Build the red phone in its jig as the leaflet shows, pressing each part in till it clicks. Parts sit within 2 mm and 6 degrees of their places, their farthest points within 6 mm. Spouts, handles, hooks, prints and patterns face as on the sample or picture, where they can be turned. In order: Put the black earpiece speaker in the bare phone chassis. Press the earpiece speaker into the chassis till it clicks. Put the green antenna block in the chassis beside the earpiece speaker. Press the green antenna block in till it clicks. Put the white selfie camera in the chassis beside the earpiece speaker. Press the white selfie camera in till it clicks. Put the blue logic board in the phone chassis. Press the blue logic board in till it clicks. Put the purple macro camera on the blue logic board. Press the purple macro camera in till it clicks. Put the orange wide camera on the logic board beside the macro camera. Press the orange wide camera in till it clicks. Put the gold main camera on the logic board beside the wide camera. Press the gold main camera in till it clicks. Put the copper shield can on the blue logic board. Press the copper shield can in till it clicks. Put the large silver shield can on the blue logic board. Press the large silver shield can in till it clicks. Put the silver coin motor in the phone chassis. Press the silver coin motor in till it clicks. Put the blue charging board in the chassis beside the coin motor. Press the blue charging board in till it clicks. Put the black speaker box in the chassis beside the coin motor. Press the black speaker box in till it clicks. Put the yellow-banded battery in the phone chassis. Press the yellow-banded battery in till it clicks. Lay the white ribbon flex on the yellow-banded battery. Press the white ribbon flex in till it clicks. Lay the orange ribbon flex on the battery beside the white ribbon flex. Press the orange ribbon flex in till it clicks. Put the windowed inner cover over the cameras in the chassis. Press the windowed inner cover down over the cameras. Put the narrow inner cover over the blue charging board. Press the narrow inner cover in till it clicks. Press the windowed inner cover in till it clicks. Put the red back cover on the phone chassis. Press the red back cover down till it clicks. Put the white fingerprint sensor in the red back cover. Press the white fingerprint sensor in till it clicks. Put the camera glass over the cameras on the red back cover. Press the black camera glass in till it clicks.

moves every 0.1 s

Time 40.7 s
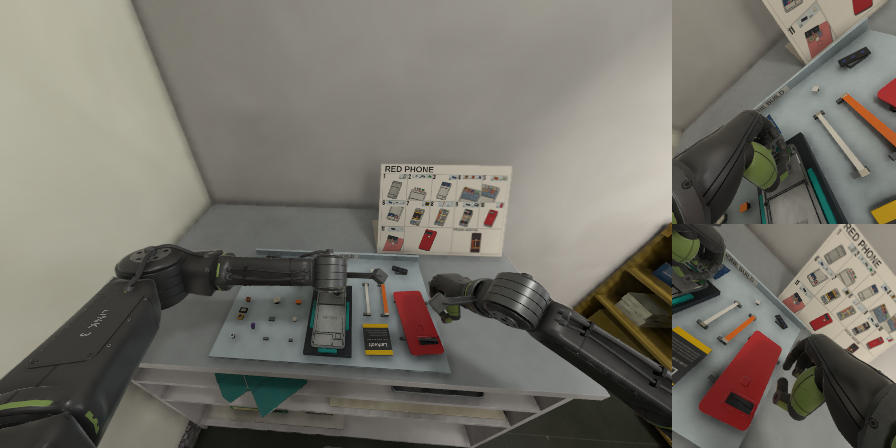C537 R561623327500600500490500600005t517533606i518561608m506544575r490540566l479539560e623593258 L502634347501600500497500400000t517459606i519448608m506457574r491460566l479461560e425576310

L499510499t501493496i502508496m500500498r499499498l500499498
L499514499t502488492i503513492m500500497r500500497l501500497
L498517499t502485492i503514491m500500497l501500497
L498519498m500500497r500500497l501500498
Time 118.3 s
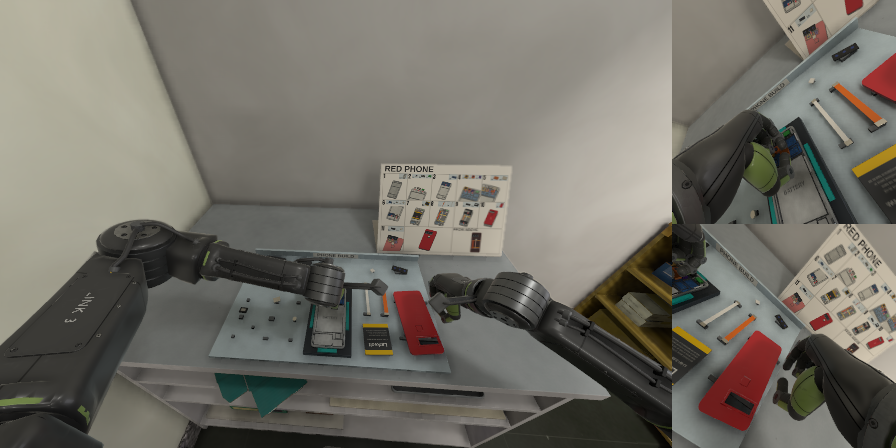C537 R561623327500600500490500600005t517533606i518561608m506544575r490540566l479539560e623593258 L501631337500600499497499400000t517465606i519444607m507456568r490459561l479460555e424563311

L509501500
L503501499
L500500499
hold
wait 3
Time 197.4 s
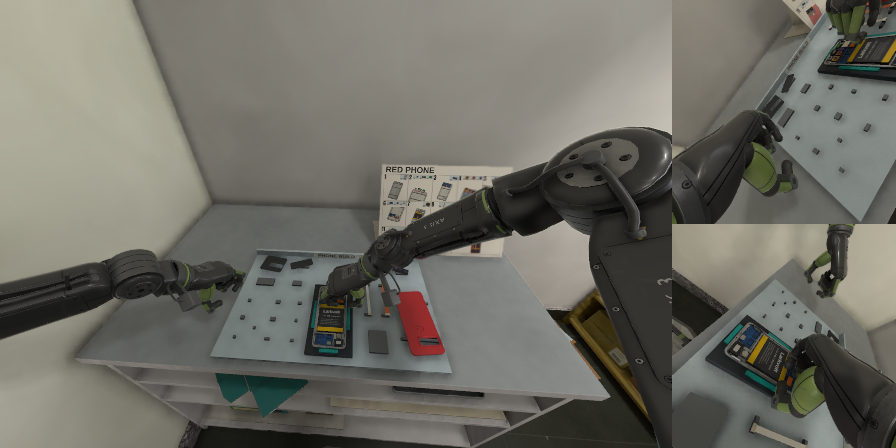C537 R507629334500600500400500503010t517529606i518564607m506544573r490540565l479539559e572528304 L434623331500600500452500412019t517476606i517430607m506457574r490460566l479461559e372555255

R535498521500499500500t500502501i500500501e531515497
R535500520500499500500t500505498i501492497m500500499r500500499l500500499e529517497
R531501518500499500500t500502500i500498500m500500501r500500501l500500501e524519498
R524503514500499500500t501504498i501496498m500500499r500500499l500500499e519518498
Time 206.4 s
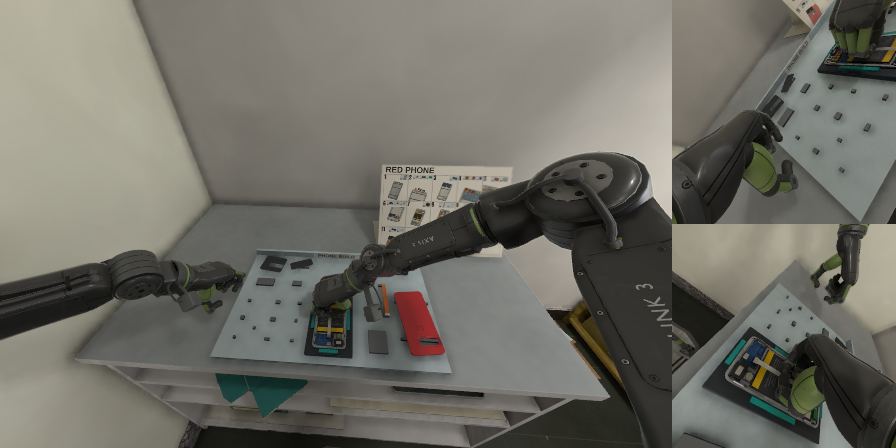C537 R497633328500600500400500504000t518540606i520551607m506544572r490540564l479539558e572534306 L434624331500600500452500412019t517476606i517430607m506457574r490460566l479461559e372555255

R501500499m500500497r500500497l501501498
R501501499m500500497l500501498
R501502499r500501498
R500503499
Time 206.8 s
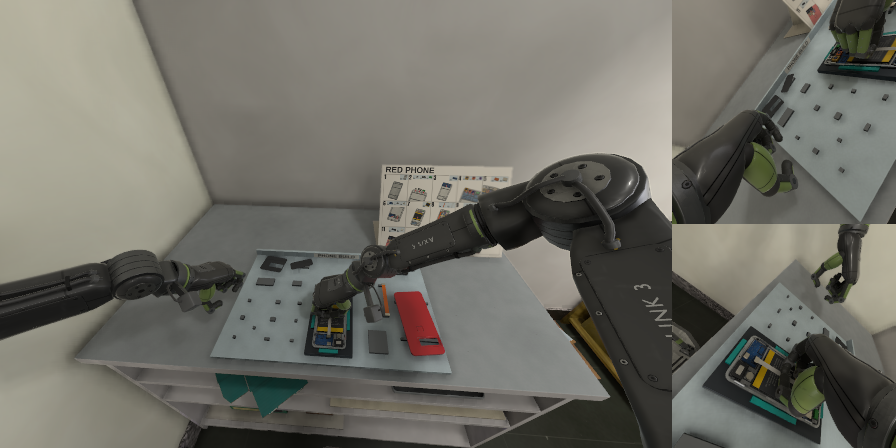C537 R497634328500600501400500504000t517540606i520551607m506544569r490541561l479540555e572535306 L434624331500600500452500412019t517476606i517430607m506457574r490460566l479461559e372555255

R500505499t501504498i501495498
R501507499t502510495i502491495m500500499l500500499
R501509498t502515491i502486491m500500497r500501498l500501498
R502511498i502487492r500500497
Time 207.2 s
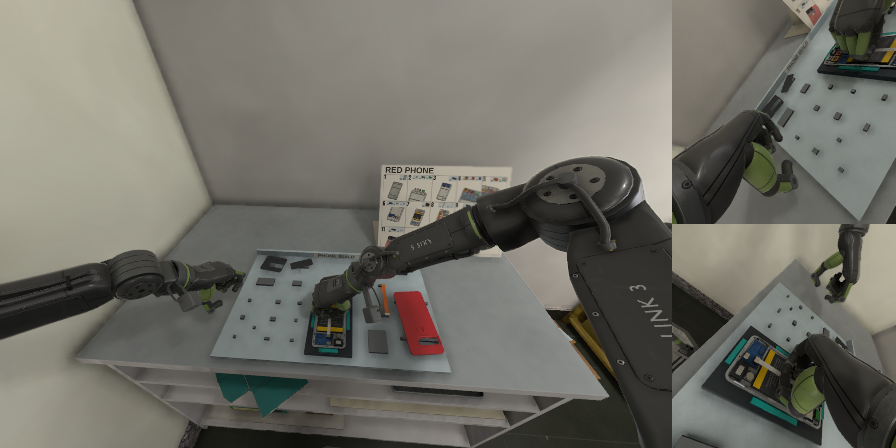C537 R497635329499600501400499504000t517540605i520550606m506544567r490542560l478541554e572536307 L433624331500600500452500412019t517476606i517430607m506457574r490460566l479461559e372555256

R502512499t503515492m500500497r500501497l500501498
R502513498m500500497r500501497l500501498
R502513498
Rm500501498r499501498
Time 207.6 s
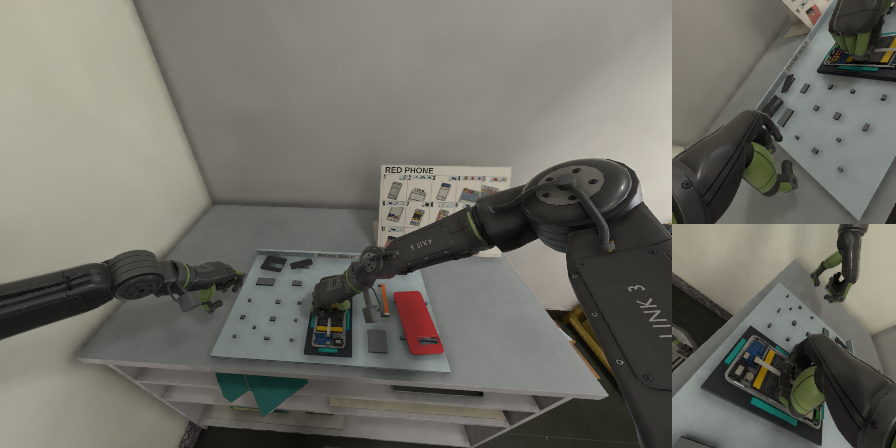C537 R496635329499600501400499505000t517540604i520550605m506544564r490543557l478542552e572536308 L433624331500600500452500412019t517476606i517430607m506457574r490460566l479461559e372555256

R502513498l500500499
hold
R502512498
R502506498
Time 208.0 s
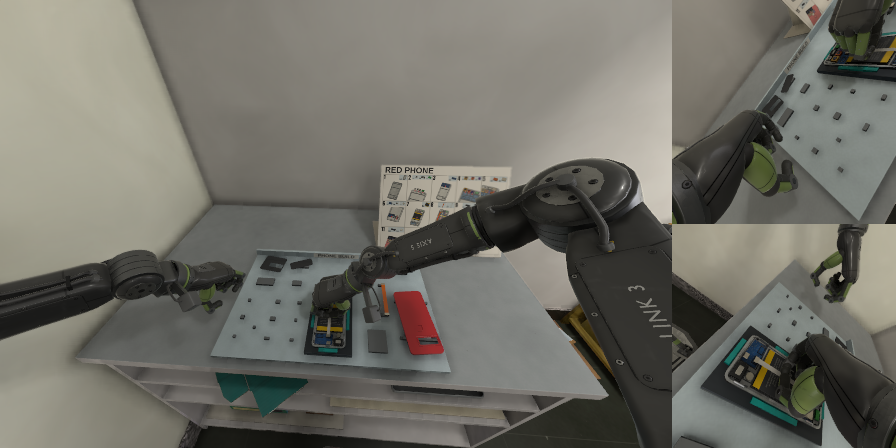C537 R496635329499600501400499504000t517540604i520550605m506545563r490543556l478542551e572536308 L433624331500600500452500412019t517476606i517430607m506457574r490460566l479461559e372555256

R502500498t502514493
R502498498t502509495i501493496m500500502r500499502l501500501
R502497498t501500499i500504500m500500506r500499503l501499503
R502493498t500492502i498511501m500499510r500498508l501497506
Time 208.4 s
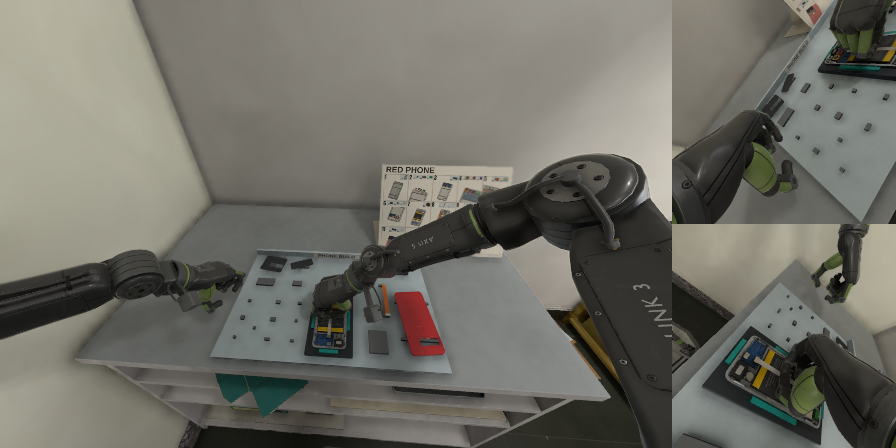C537 R497634328500600500400500504000t518540605i520552606m506545567r490542558l478541553e572535306 L434624331500600500452500412019t517476606i517430607m506457574r490460566l479461559e372555255

R502490499i498511502m500498508r500499505l501498507
R506489501t500493501m500500505
R511491504t500497500m500500502r500500502l500500502
R520493508r500500502l500500501e520504496
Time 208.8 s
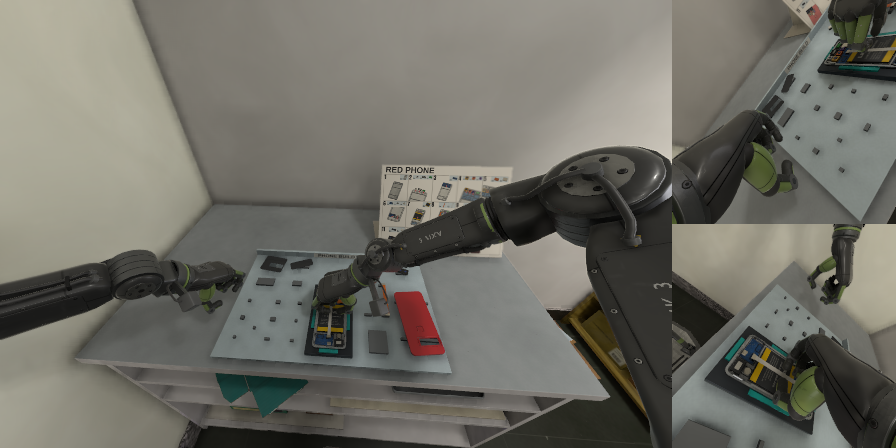C537 R500630329500600501400500504005t518532606i518561608m506544574r490541563l478539559e575533305 L434624331500600500452500412019t517476606i517430607m506457574r490460566l479461559e372555255

R528494512m500500501r500500502
R536496515r500500502
R541497517
R543498518r500499501
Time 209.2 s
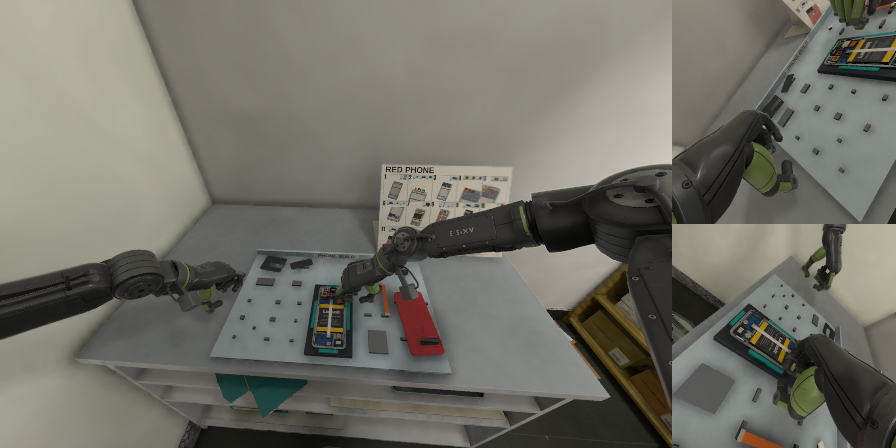C537 R516628337500600501400500504006t517532606i518562608m506544574r490541566l478539559e587536302 L434624331500600500452500412019t517476606i517430607m506457574r490460566l479461559e372555255

R542500517
R538501515
R533502514e520517492
R526504511e516518494
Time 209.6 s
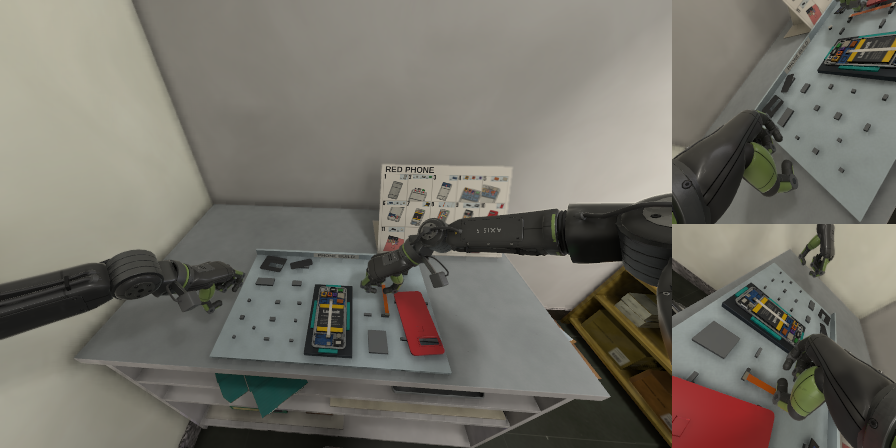C537 R531629344500600500400500504006t517532606i518562608m506544574r490540566l478539559e598541299 L433623331500600500452500412019t517476606i517430607m506457574r490460566l479461559e372555255

R519505507e509513497
R510503504e503505499
R504502501
hold
hold
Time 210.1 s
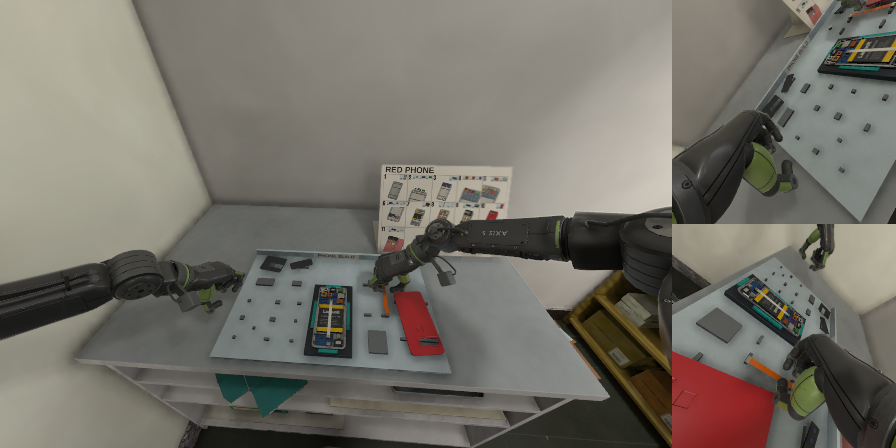C537 R535631346500600500400500504006t517532606i518562608m506544574r490540566l478539559e600545298 L433624331500600500452500412019t517476606i517430607m506457574r490460566l479461559e372555255

hold
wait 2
R499503497
R498506495
R498508494
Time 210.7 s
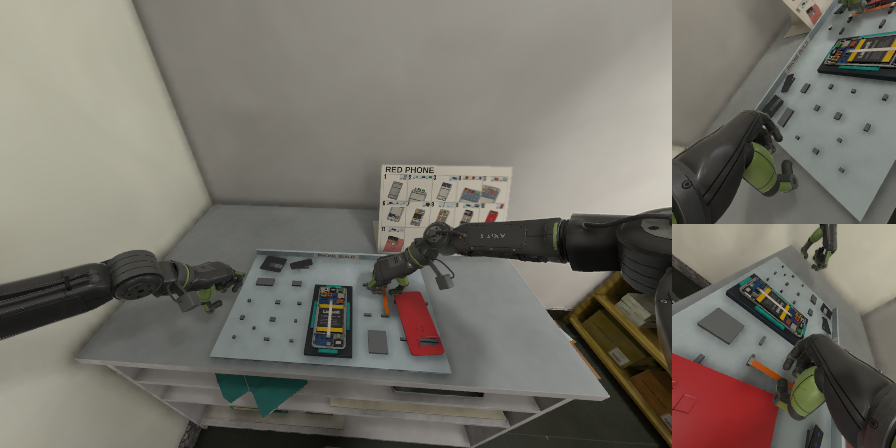C537 R534633345500600500400500504006t517532606i518562608m506544574r490540566l478539559e600546298 L433624331500600500452500412019t517476606i517430607m506457574r490460566l479461559e372555255

R498508495
R499507496
R500506498
R501504499
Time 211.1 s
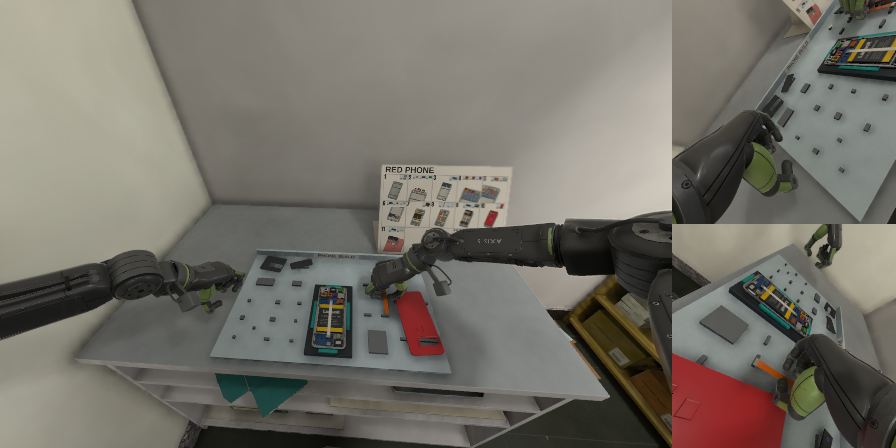C537 R534637343500600500400500504006t517532606i518562608m506544574r490540566l478539559e599548298 L433624331500600500452500412019t517476606i517430607m506457574r490460566l479461559e372555255

R501502500
hold
R501500499
Rt500505500i500495500
hold
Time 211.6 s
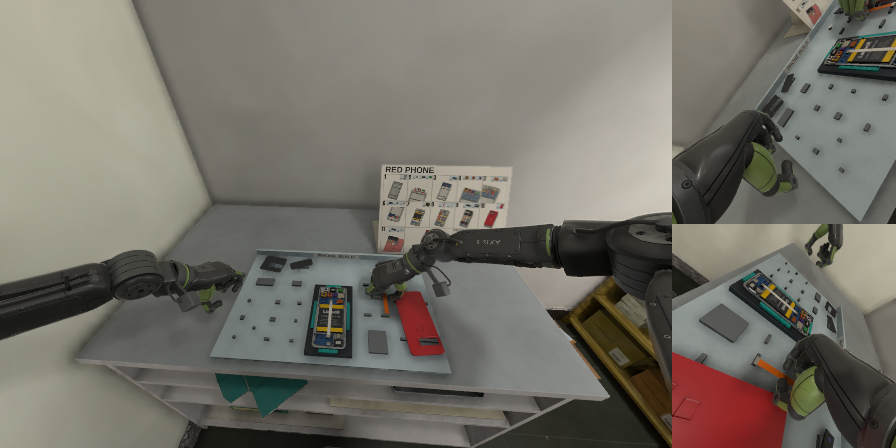C537 R534637344500600500400500504004t517533606i518561608m506544574r490540566l478539559e599548299 L433624331500600500452500412019t517476606i517430607m506457574r490460566l479461559e372555255

Ri500495500
Ri501494500
Rt500498499i500498498
Rt500499499i500498498m500500497r500501498l501500498
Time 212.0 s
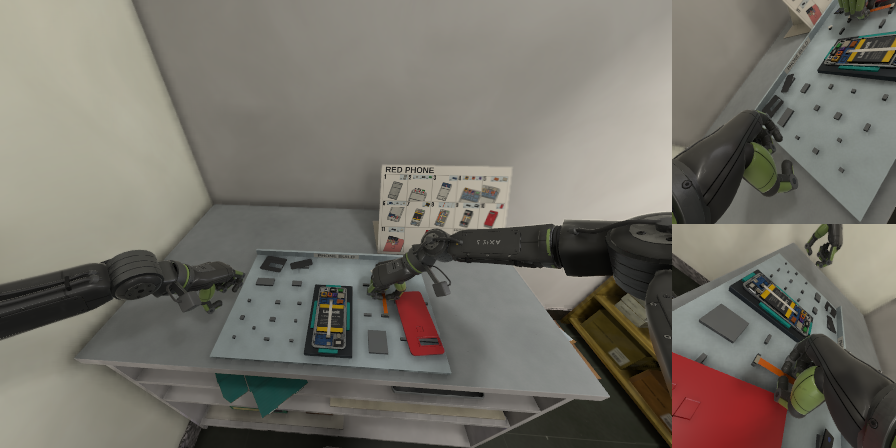C537 R534637344500600500400500504000t517535607i519556609m506544574r490540566l478539559e599548299 L433624331500600500452500412019t517476606i517430607m506457574r490460566l479461559e372555255

Rt500502498i500497498r500500497
Rt500502499m500500497l501500497
Rm500500497r500500497
Rm500500497l500501498
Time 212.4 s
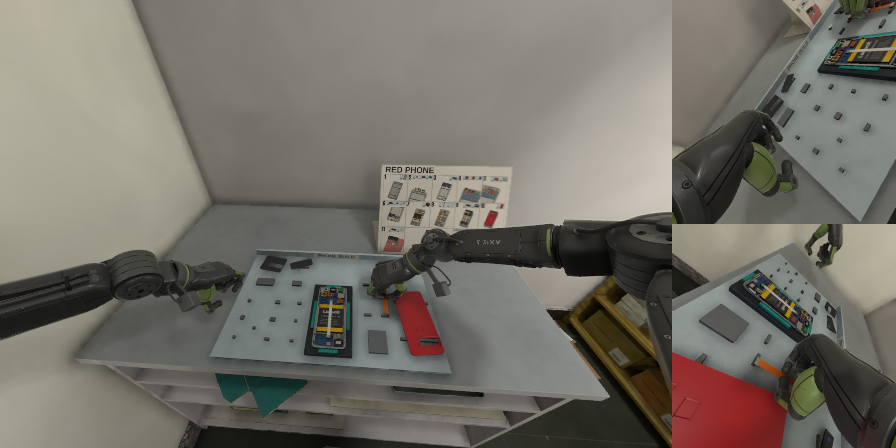C537 R534637344500600500400500504000t517536605i519554607m506544571r490540563l479539556e599548299 L433624331500600500452500412019t517476606i517430607m506457574r490460566l479461559e372555255

Rr500501498
hold
R501498499
R501497499
R501494499
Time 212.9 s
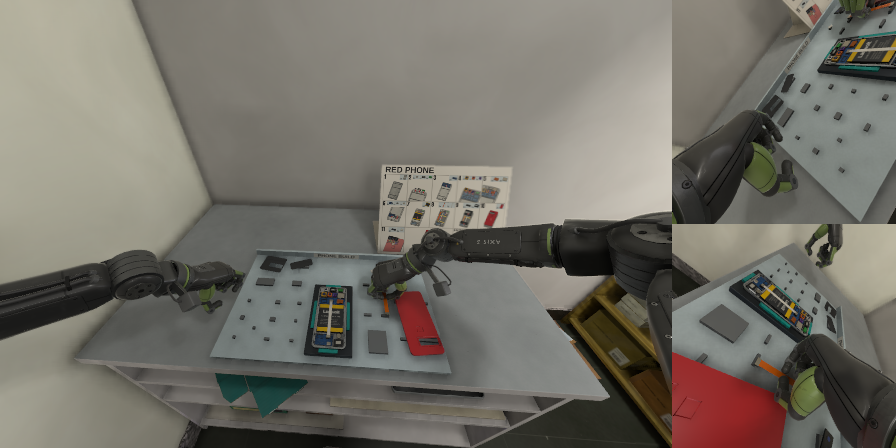C537 R534637344500600500400500504000t517536605i519554607m506544569r490541561l479540555e599548299 L433624331500600500452500412019t517476606i517430607m506457574r490460566l479461559e372555255

R500491499
R495489497
R489490495
R480491492
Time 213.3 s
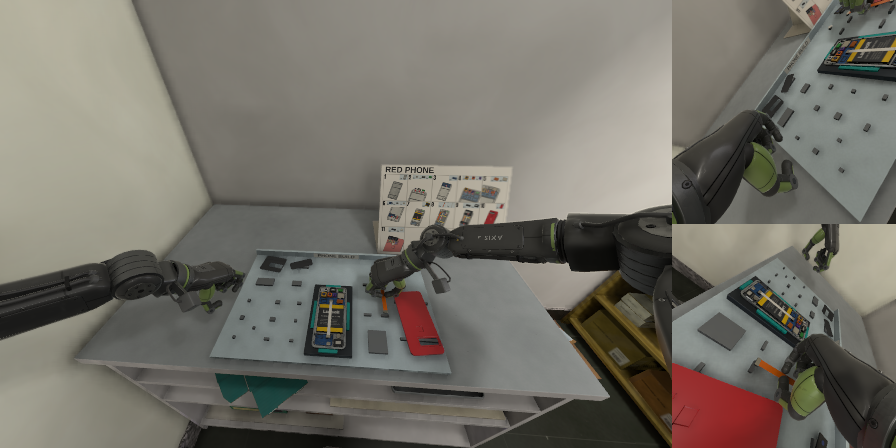C537 R531633343500600500400500504000t517536605i519554607m506544569r490541561l479540555e599545299 L433624331500600500452500412019t517476606i517430607m506457574r490460566l479461559e372555255

R472492489
R462493486
R456495484
R454497482
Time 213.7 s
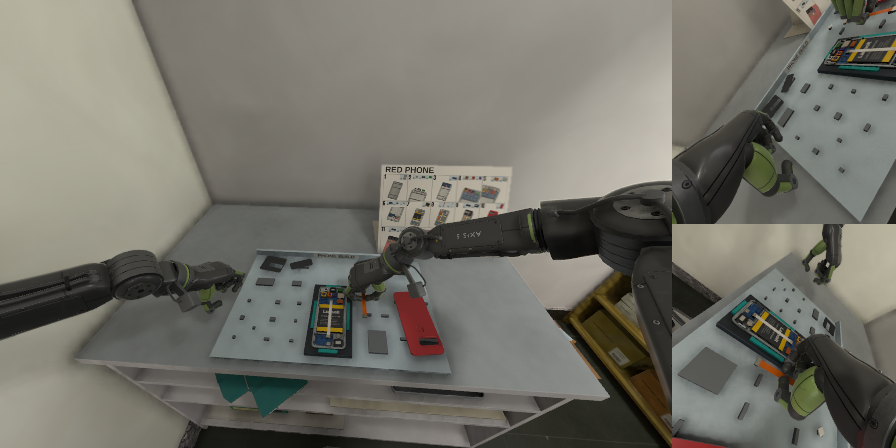C537 R516630337500600500400500504000t517536605i519554607m506544569r490541561l479540555e589540302 L433624331500600500452500412019t517476606i517430607m506457574r490460566l479461559e372555255

R455498483500501501500
R459499484
R464500486
R472502489
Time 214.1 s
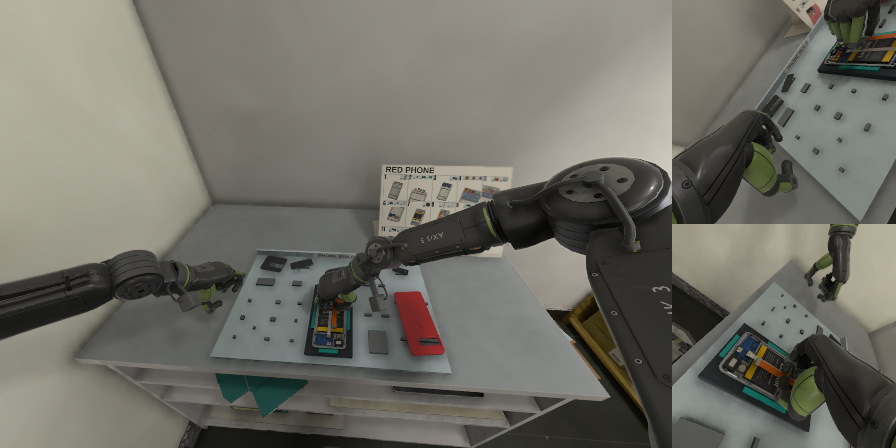C537 R498630330500600500400500505000t517536605i519554607m506544569r490541561l479540555e575535306 L434624331500600500452500412019t517476606i517430607m506457574r490460566l479461559e372555255

R480503491
R489502495
R496501497
hold
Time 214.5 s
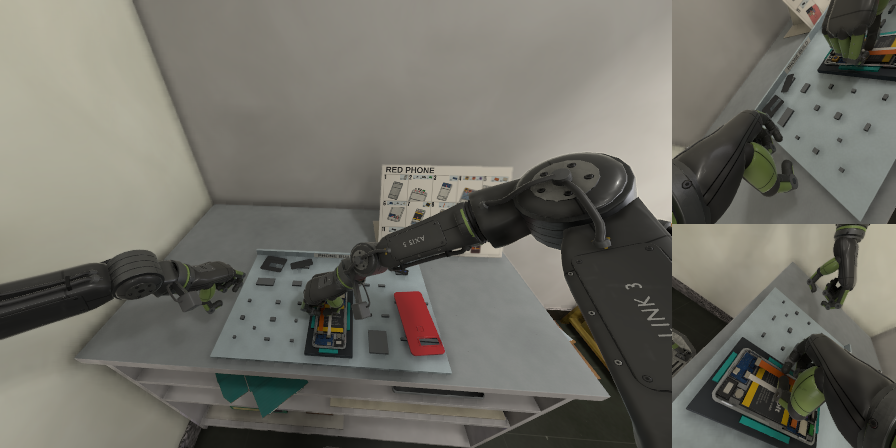C537 R492632328500600500400500505000t517536605i519554607m506544569r490541561l479540555e569535307 L434624331500600500452500412019t517476606i517430607m506457574r490460566l479461559e372555255

R501499499
hold
Rt501501500i501498499
hold
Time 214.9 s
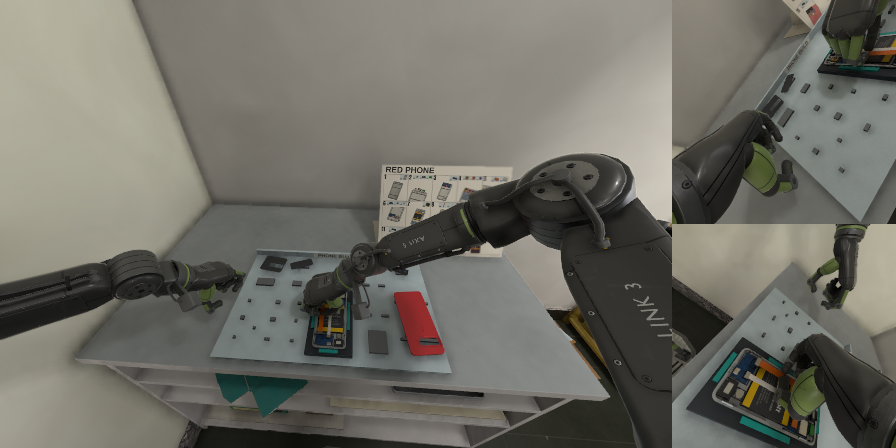C537 R492632328500600500400499505000t517536606i519554607m506544569r490541561l479540555e569535307 L434624331500600500452500412019t517476606i517430607m506457574r490460566l479461559e372555255

hold
R502501498500501500500
R502503497500503499500
R501504498
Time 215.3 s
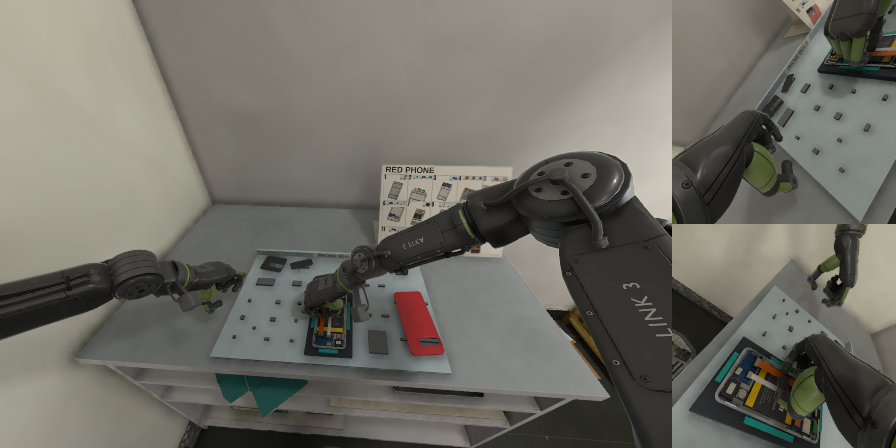C537 R492633327500600500400500508000t518535606i520554607m506544569r490541561l479540555e568534307 L434624331500600500452500412019t517476606i517430607m506457574r490460566l479461559e372555255

R500504499
R501503499
hold
R501501499
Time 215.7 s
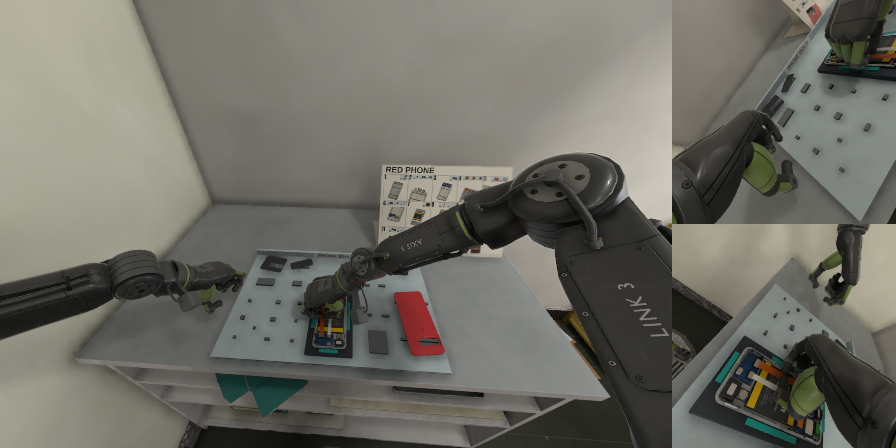C537 R492634328500600500400500508000t518535606i520554607m506544569r490541561l479540555e568535307 L434624331500600500452500412019t517476606i517430607m506457574r490460566l479461559e372555255

R501501499
R502500499t500501500i500499500
Rt500499500i500501500
Rt500496500i500503500
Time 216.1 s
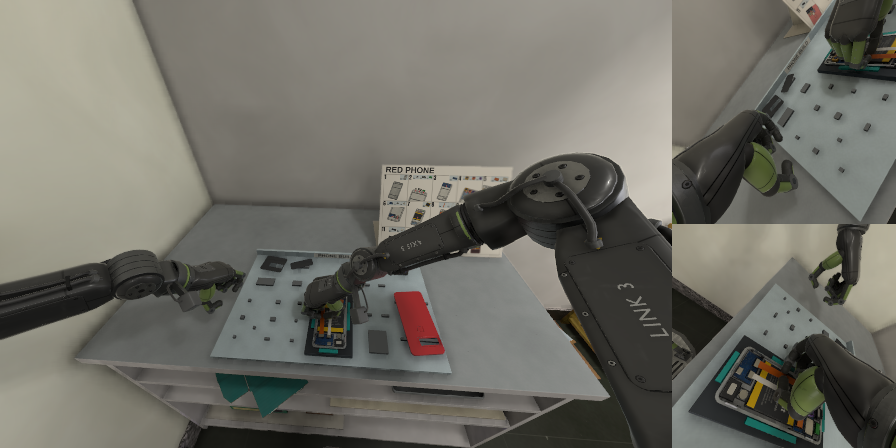C537 R492634328501600500400500508000t518535606i520554607m506544569r490541561l479540555e568535307 L434624331500600500452500412019t517476606i517430607m506457574r490460566l479461559e372555255

Rt500494501i500506500
R502499499i499509501m500500503r500500502l500500502
R501497498t500498501i498509501m500500504r500499503
R501496499i498507501m500500504
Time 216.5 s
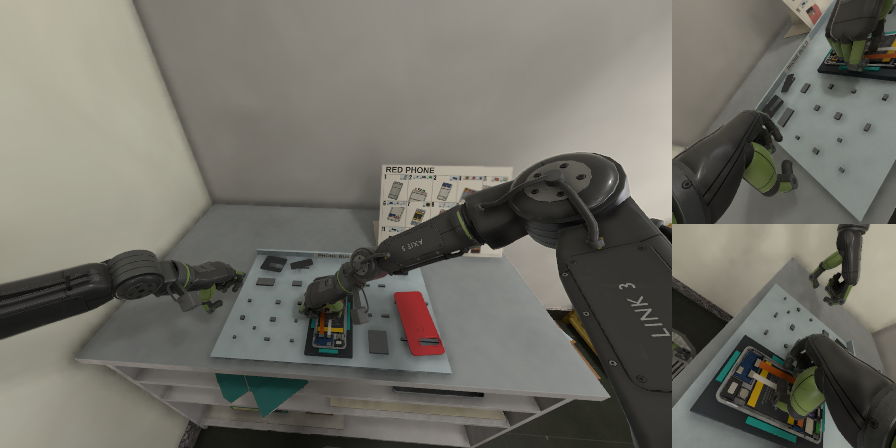C537 R492634327501600500400501508008t518531606i518564608m506544572r490540563l478540557e568535307 L434624331500600500452500412019t517476606i517430607m506457574r490460566l479461559e372555255

R501496499i499501500m500500503r500500502l500500502
Ri500498500r500500502
hold
Rl500499501
Rr500500501
R500499499500499500500l501499501
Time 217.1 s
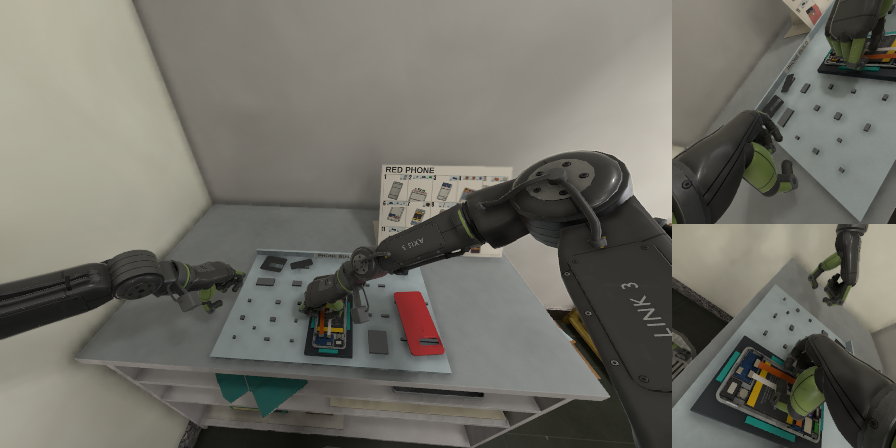C537 R492633327500600500400500508008t518530607i518563608m506543574r490540566l478539559e568534307 L434624331500600500452500412019t517476606i517430607m506457574r490460566l479461559e372555255

R500499500500495500500t500502499i500498499m500500499r500500499l501500499
R500500501500492501500t500501500i500499500m500500501r500501500l501500500
R501501501500494501500t500502499i500498499m500500499r500500499l500500499
R501501500i500498499m500500498r500501498l500500498
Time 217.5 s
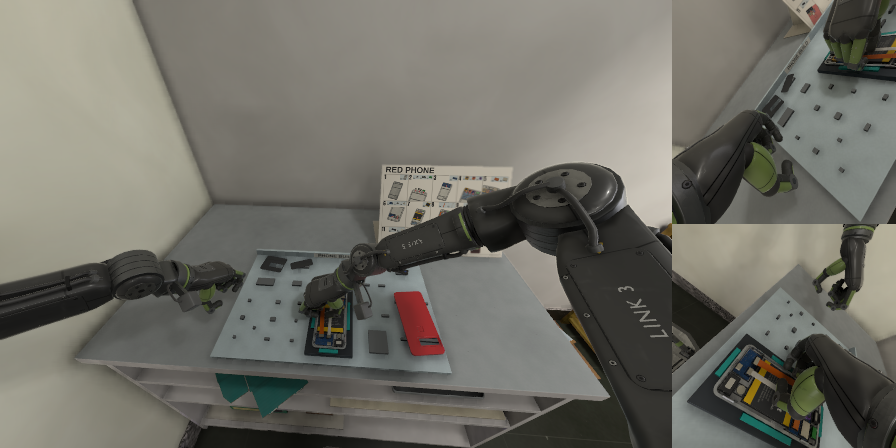C537 R492634328500600500400500500006t518532606i518562608m506543574r490540566l479539559e570538308 L434624331500600500452500412019t517476606i517430607m506457574r490460566l479461559e372555255

Rt499500500i500500501m500500501r500500501l500500501
R500500499t500500501i500501501r500500501
Rt500504501i501496501
hold
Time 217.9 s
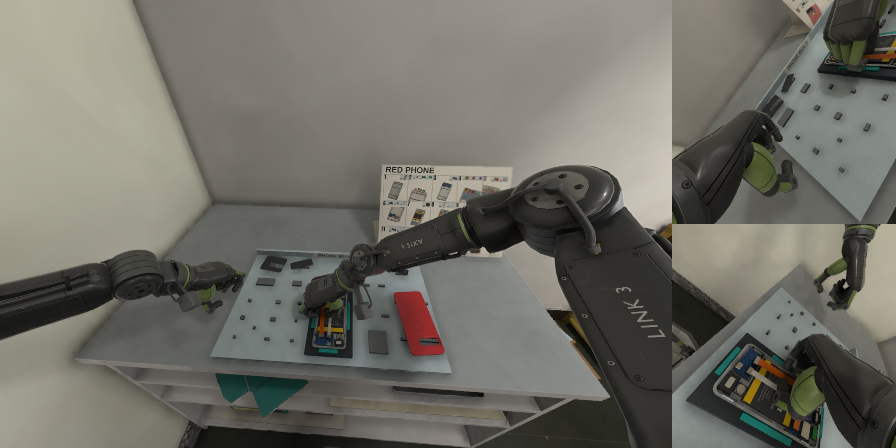C537 R492634328500600500400500499005t518533606i518561608m506543574r490540566l479539560e570539308 L434624331500600500452500412019t517476606i517430607m506457574r490460566l479461559e372555255

Rt500504500i500495500
Rt500501500i500499500
Rt500500499i500497498m500500499r500500499l500500499
Rm500500497r500500497l500500497
Rt500501499i500496498
Rm500500497r500500497
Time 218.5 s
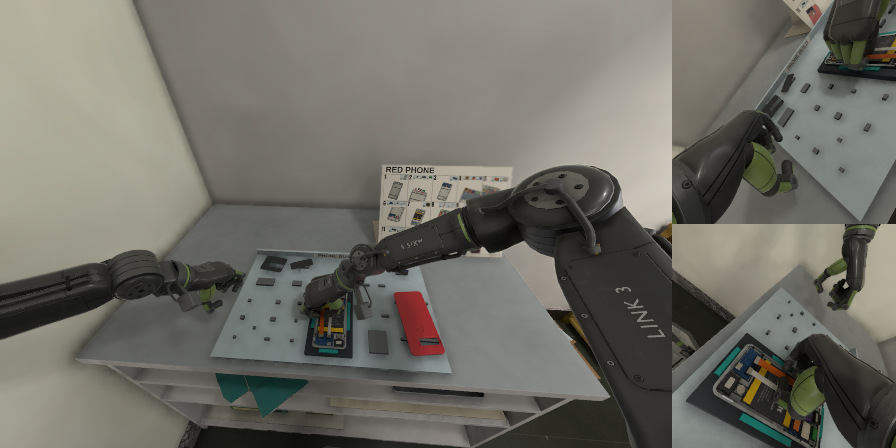C537 R492634328500600500400500499001t518535606i518558608m507543572r490540564l479539557e570539308 L434624331500600500452500412019t517476606i517430607m506457574r490460566l479461559e372555255

Rm500500497r500501498l500501498
Rm500500497r500501498
hold
hold
R502498499
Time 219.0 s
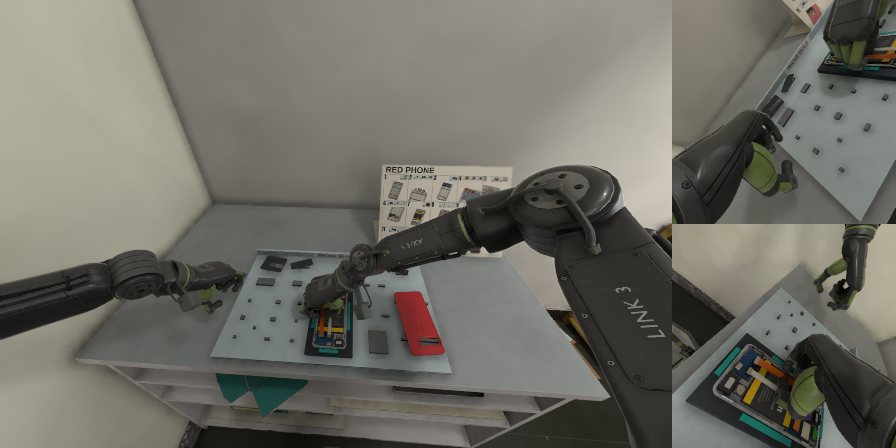C537 R492634328500600500400500499001t518535606i518558608m507543569r490541561l478540555e570539308 L434624331500600500452500412019t517476606i517430607m506457574r490460566l479461559e372555255

R502497499
R502497499500503500500
R502497499500505500500
R502498499500504500500
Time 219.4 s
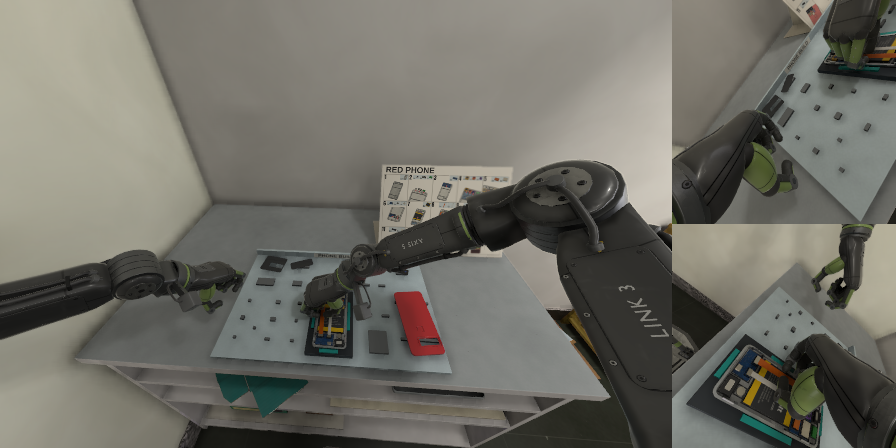C537 R492633328500600500400500503000t518536606i518558609m507543569r490541561l478540555e569537307 L434624331500600500452500412019t517476606i517430607m506457574r490460566l479461559e372555255

hold
hold
hold
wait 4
R502500500500499500500
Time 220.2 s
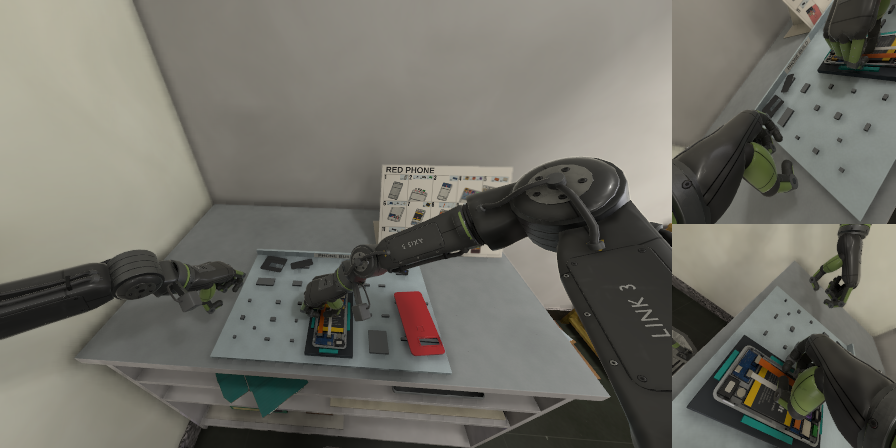C537 R492633328500600500400500504000t518536606i518558609m507543569r490541561l478540555e569536307 L434624331500600500452500412019t517476606i517430607m506457574r490460566l479461559e372555255

hold
R503501499501499500500
Ri501496498
R502501500
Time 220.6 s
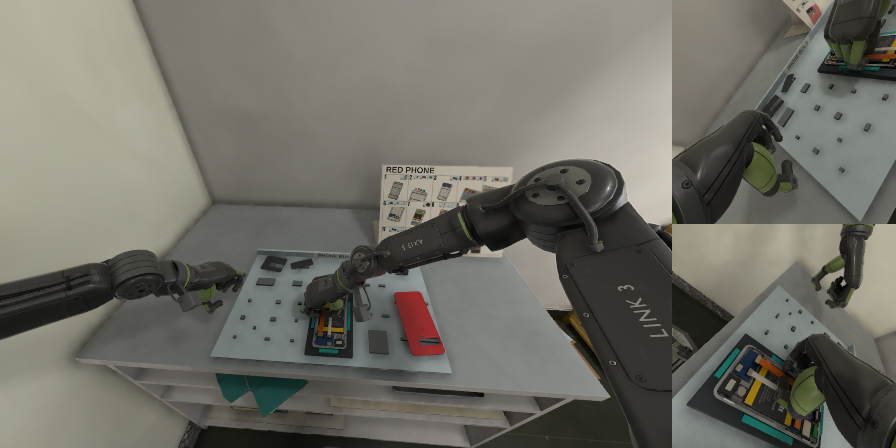C537 R492634328500600501400500503000t518536606i518559609m507543569r490541561l478540555e569537307 L434624331500600500452500412019t517476606i517430607m506457574r490460566l479461559e372555255

hold
hold
R503500499i500497499
Ri500499500
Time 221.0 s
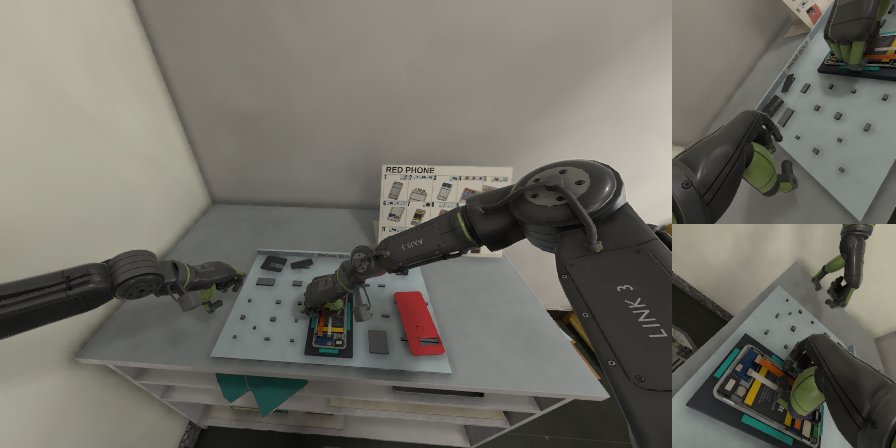C537 R492634328500600501400500503000t518536606i518559609m507543569r490541561l478540555e569537308 L434624331500600500452500412019t517476606i517430607m506457574r490460566l479461559e372555256

Rt500499500i500501500
R503500499t500496501i500503500
Rt500496500i500503499
R502498499
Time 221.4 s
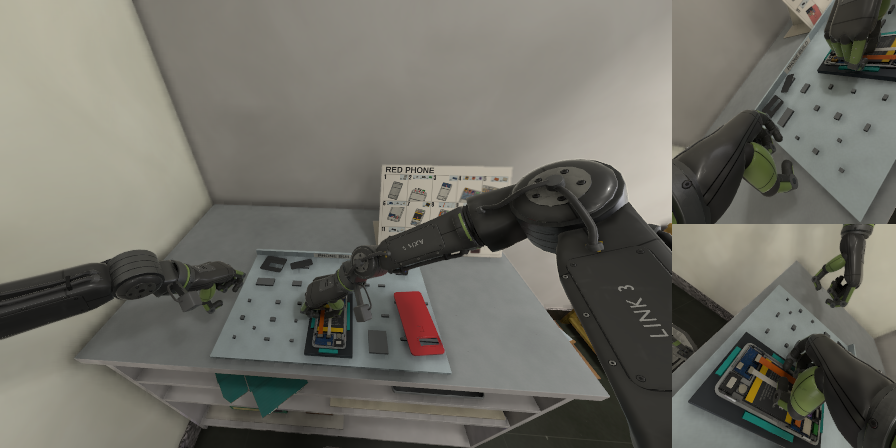C537 R493634328500600501400500503004t518534605i518562608m507543569r490541561l478540555e569537307 L434624331500600500452500412019t517476606i517430607m506457574r490460566l479461559e372555255

R501497499
R500496499
R500496499i500501500m500500502r500500502l500500501
Rt500499501m500500504l500499502
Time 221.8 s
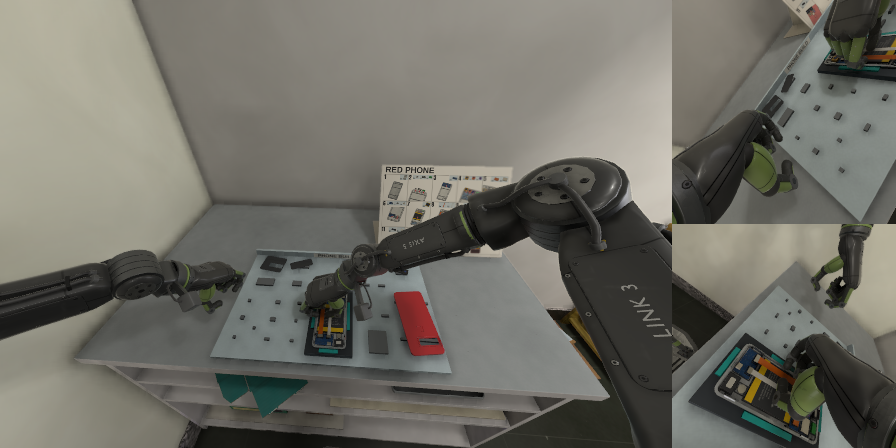C537 R493633328500600501400500503006t518532606i518563608m507543570r490541562l478540556e569536307 L434624331500600500452500412019t517476606i517430607m506457574r490460566l479461559e372555255

Rm500500504l501499503
Rm500500503r500500502
Rm500500502l500500502
Rt500505500i500495500r500499503
Rl500500501
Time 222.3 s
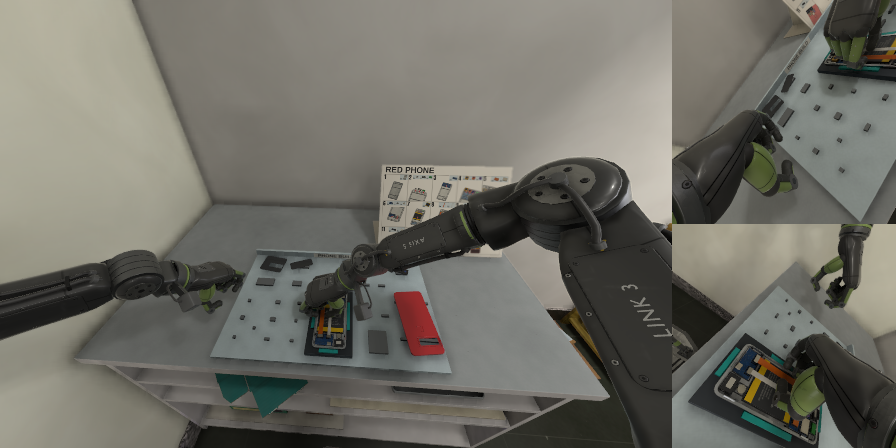C537 R493633328500600501400500503006t518532606i518563608m507543574r490541565l478539559e569536307 L434624331500600500452500412019t517476606i517430607m506457574r490460566l479461559e372555255

Ri500495500
Ri501495500
Ri501495500
Rt500501500i501495500
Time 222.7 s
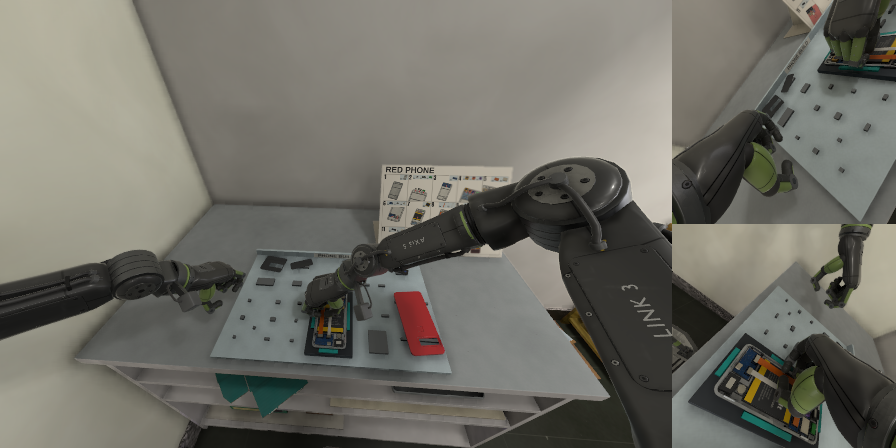C537 R493633328500600501400500503000t518537606i519556608m507543574r490540566l479539559e569536307 L434624331500600500452500412019t517476606i517430607m506457574r490460566l479461559e372555255

Rt500502500i500495499
Rt500503500
Rt500504500
Rt500504500i500499500
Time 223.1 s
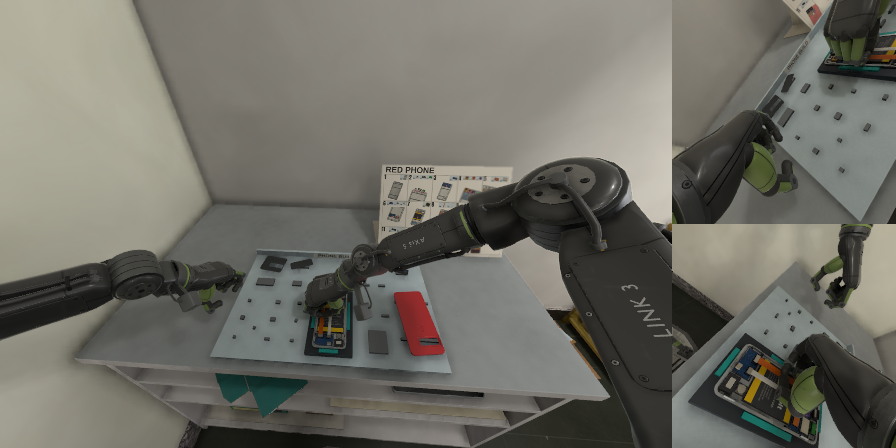C537 R493633328500600501400500503000t518539607i519552608m507543574r490540566l479539559e569536307 L434624331500600500452500412019t517476606i517430607m506457574r490460566l479461559e372555255

R500499499t500500499
Rt500502498i500497498m500500499r500500498l500500499
Ri501496498m500500497r500500497l500500498
Rt501505497i501495497l500500497
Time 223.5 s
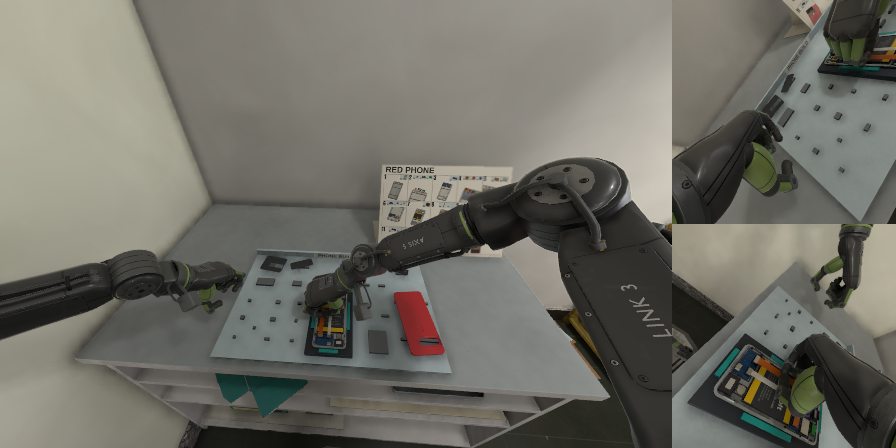C537 R492633328500600501400500503000t517540606i519551607m507543572r491540564l479539558e569536307 L434624331500600500452500412019t517476606i517430607m506457574r490460566l479461559e372555255

Rt500502499i500497499m500500497r500500497
R500500499i500498499m500500497l501501498
R500501499r499501498l500501498
R501502499m500501498
R501503499r500501499l500500499
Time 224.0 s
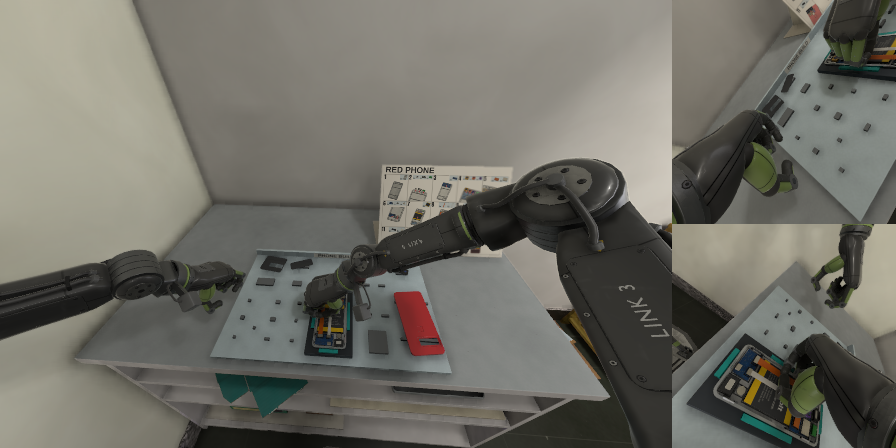C537 R492634328500600501400500503000t517539606i519550607m507543569r490541561l478540555e569537307 L434624331500600500452500412019t517476606i517430607m506457574r490460566l479461559e372555255

R501505499t501505498i501496498
R502507499t502511495i502491495
R502510499t503516491i503487491m500500498r500501498l500500499
R502513498m500500497r499500497l500501498
